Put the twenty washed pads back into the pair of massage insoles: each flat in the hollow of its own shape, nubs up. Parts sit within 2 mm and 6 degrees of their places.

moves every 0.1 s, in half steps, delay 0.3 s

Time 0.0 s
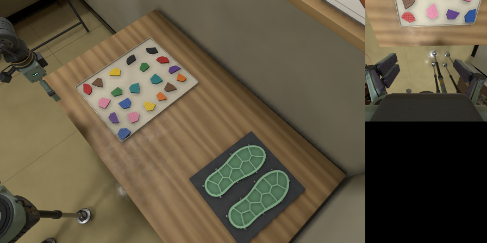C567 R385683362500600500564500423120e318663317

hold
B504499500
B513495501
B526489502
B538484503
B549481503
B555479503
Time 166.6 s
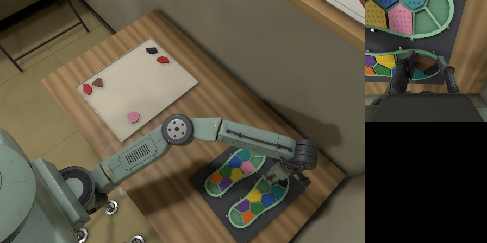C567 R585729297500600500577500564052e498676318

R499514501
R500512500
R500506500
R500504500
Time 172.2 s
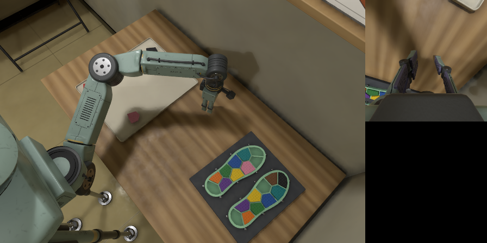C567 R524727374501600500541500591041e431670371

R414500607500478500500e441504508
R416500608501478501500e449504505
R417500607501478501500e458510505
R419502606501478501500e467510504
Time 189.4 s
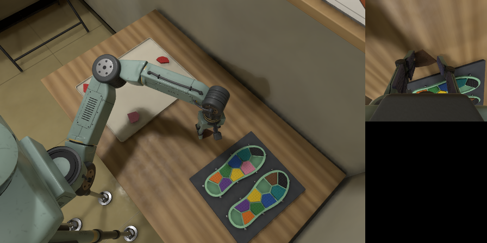C567 R531726334499600500596501528052e447671366

R611500444501478496500e598510423
R604500448501478496500e588510419
R592504454500480497500
R574510464501484499500
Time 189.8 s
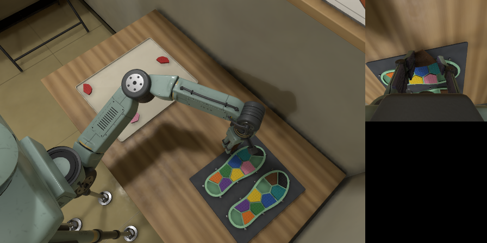C567 R552726322498600499590502543052e465672355

R552514476503490497500
R538516485503494497500
R523512494500496497500
R510506499
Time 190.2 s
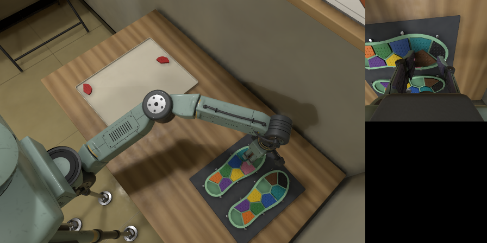C567 R570727313499600499584502554052e482675338

hold
hold
hold
hold
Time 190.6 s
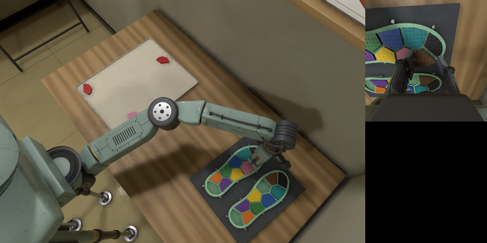C567 R574729311500600500583500556052e486678333

hold
R501504501
R501508501
R500512500
R500510500
R500510500
R500508500
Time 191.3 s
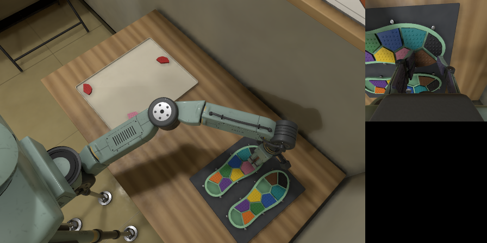C567 R574730311500600500583500556052e486678333

hold
R500502500
hold
hold
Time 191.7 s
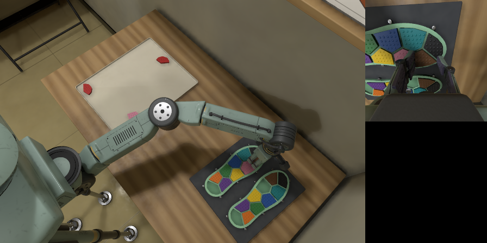C567 R574732311500600500583500556052e486679333

hold
hold
R500500500
hold
R500498500
R501498499500498500500
R501500499
R500504497
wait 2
R500504500
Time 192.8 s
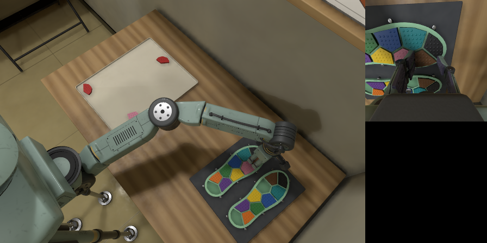C567 R574732311500600500582500557052e486679333

hold
hold
hold
R500504500500500500510
R500504500500500500506
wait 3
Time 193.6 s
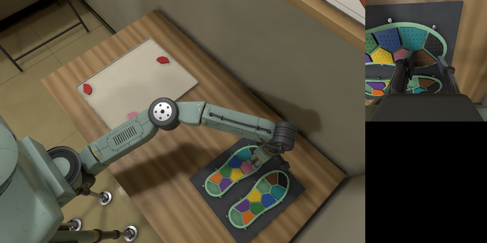C567 R574732311500600500582500557054e486679333

hold
R500496500
R499490501
R494480508500502500500
R484472521500506500500e484478515
R464476546500514500500e464476544
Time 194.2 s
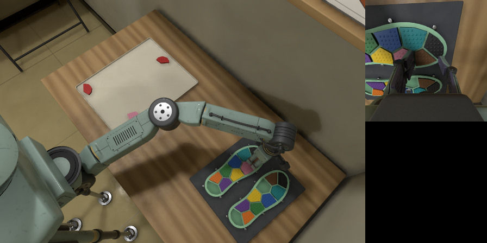C567 R574731311500600500582500557058e486679333

R444484575500522500510e443482570
R430494594500526500500e427490586
R422498606500528500500e419492586
R419500608499530501500e413496580
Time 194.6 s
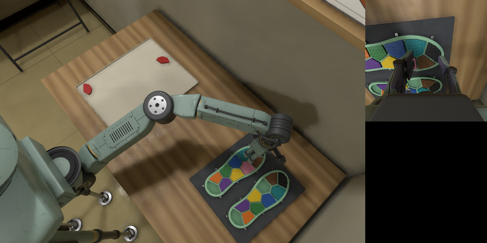C567 R569727318500600500586500551058e483675337

R417500607499530501500e415500570
R419500606500530503500e415504562
R417502610500530503500e413504555
R420502607499530501500e416504546
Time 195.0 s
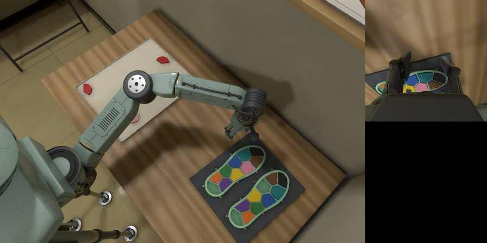C567 R551726342501600500596499530068e461674358

R420500607499530501500e418506539
R419500608501530501500e419508535
R420500604501530501500e426508528
R419500606501530501500e428510524
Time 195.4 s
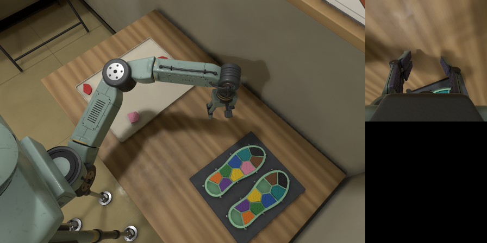C567 R533727365501600500600499508068e443675369

R419502608499530501500e432512519
R422500606500528500500e439510515
R420500607501530501500e441510511
R420500604501530501500e452508508
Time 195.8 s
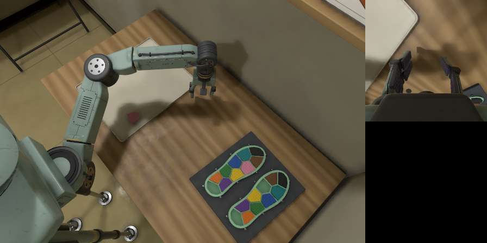C567 R517727387500600500599500486068e428677374

R419500606500530500500e456510507
R420502607500530500500e466510505
R420502607501530501500e472510503
R426508596501526501500e484508504
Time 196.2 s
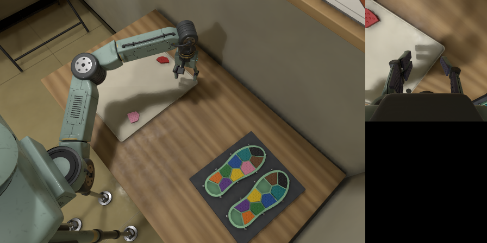C567 R500726409500600499594499465068e417679376

R434514584501524501500
R450518566503520500500
R464522549503514500500
R479516530501508501500
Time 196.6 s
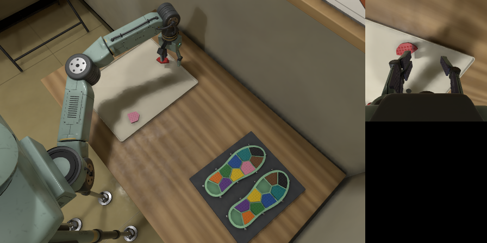C567 R484728430500600499585499447068e412681377

R493510513
R499504504
hold
hold
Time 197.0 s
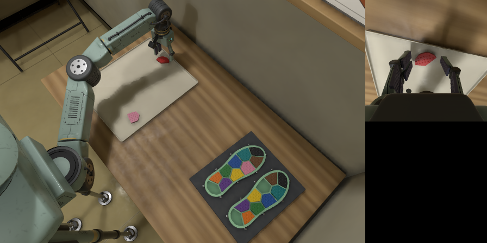C567 R479731437500600499581500441068e412684378

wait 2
R500508500500502500500
R500516500500504500500
R500520500
R500520500500502500500
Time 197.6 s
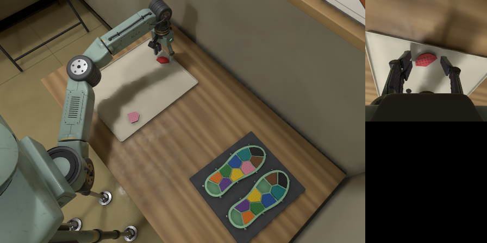C567 R479731437500600500581500441068e412684378

R500514500
R500508500
hold
hold
